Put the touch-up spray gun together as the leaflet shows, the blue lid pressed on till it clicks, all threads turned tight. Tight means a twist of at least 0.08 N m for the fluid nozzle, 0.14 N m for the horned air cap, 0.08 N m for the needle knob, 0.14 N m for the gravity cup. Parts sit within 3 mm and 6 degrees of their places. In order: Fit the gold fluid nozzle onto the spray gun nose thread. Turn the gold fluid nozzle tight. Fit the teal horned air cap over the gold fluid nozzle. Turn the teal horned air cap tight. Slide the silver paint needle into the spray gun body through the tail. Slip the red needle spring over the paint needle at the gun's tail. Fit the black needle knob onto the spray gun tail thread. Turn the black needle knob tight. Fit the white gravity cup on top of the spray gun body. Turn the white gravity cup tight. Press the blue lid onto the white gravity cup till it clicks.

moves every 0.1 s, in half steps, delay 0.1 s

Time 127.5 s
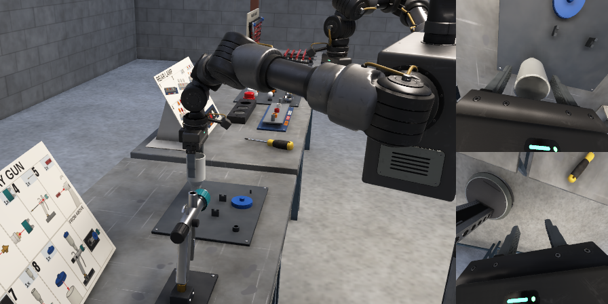C521 R584597631500600500470500595052e640521653 L478638571500600500482500402080e504548516

hold
L501500498500500500492
hold
L500500500500500500492
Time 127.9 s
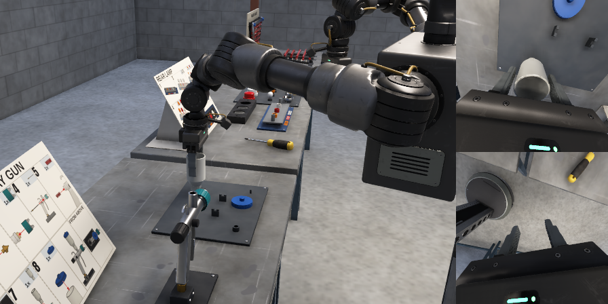C521 R584597631500600500470500595052e640521653 L478638570500600500482500402064e504548516

hold
L500500500500500500492
hold
hold
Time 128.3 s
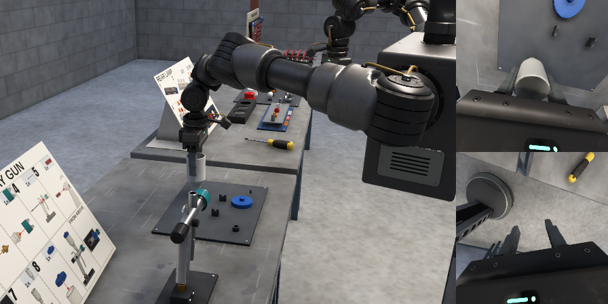C521 R584597631500600500470500595052e640521653 L478638571500600500482500402054e504548517

hold
L500498500500500500492
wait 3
L501492498
L501482498
L500466500
L500452500
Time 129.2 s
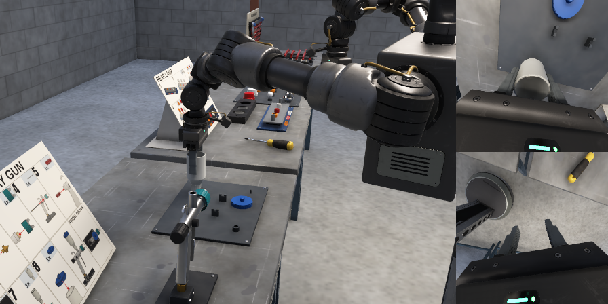C521 R584597631500600500470500595052e640521653 L478635571500600500482500402053e504546516

L501444498
L500442496500498500500
L501440481500484500500
L502438460500468500500
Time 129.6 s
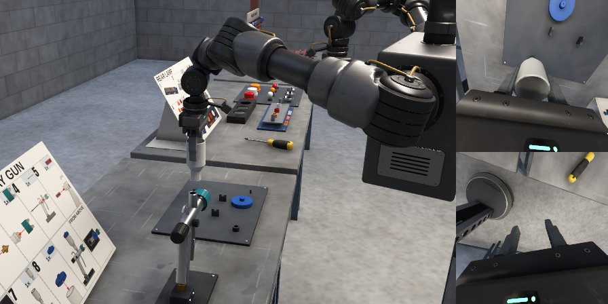C521 R584597631500600500470500595052e640521653 L478623570500600500484500401053e503537513

L502436432500448500500e457438420
L502436407501430498500e456424400
L505442395501422498500e458432389
L507448389499420497500e465446387
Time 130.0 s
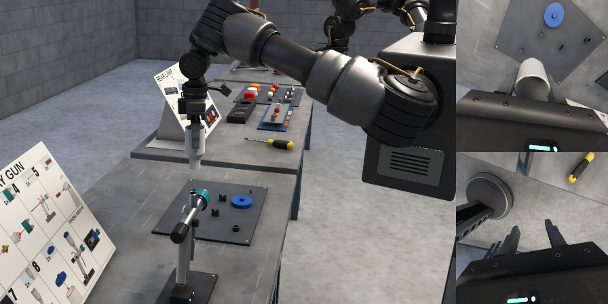C521 R584597631500600500470500595052e640521653 L478611557499600501519501402053e496526499

L504454386498418499500e476446387
L504456384498418499500e481454384
L504458384499418497500e491456386
L504458384499418497500e499460387
